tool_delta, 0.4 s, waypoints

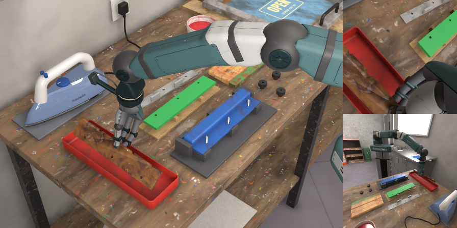R -143 864 837, -37 79 -49, 42 61 67, 4, tips 15 39 124, 21 58 125, 5 58 124. Base. Camera 955, -1 67 74, 100 1 0

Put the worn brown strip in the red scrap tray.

R499520531501501498496t502517493i500489496m500494497 B500500500
